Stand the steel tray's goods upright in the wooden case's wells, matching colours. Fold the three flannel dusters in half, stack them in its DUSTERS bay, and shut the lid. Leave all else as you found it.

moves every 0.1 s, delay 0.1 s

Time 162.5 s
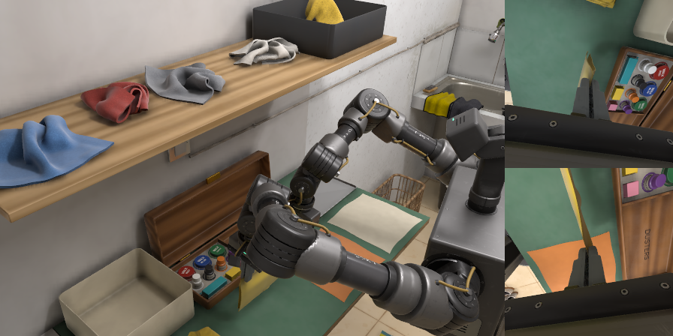C531 R528723520490599510426486565002e578636555 L494723481490599510426486566003e511638415

hold
hold
hold
hold
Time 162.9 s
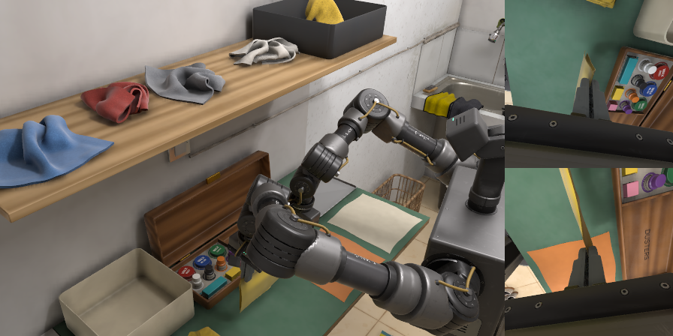C531 R528723520490599510426486565002e578636555 L494723481490599510426486566003e511638415

hold
hold
hold
hold
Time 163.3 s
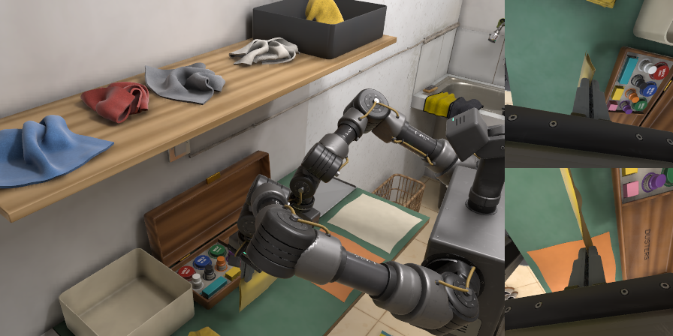C531 R528723520490599510426486565002e578636555 L494723481490599510426486566003e511638415

hold
R501500504 L501500503
R502500507 L502500507
R503500511501500501500 L503499511501500501500
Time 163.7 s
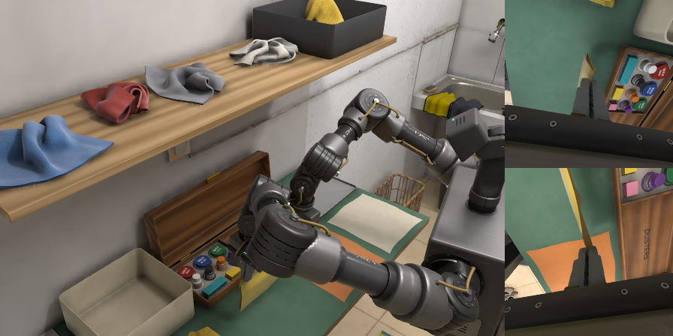C531 R528723521490599510426486565002e578636556 L494724482490599510426486566003e511638417

R504499515502500502500 L504499514501500502500
R505498518502500502500 L505499517501500502500
R507499521502500502500 L506499521502500502500
R507499524502500502500 L507499525502500502500
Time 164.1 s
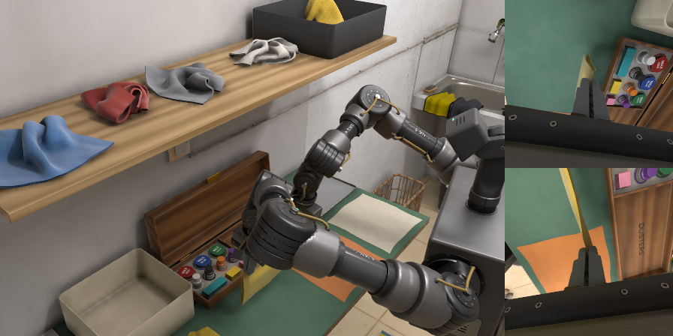C531 R530723529487598512426482565002e581635562 L496723489487599512426483565003e511638422

R507499527502500502500 L507499527502500503500
R507498529502500503500e513494521 L507499529503500503500
R508498530503500503500 L508498529503500503500
R509498529503500503500 L508498529503500503500
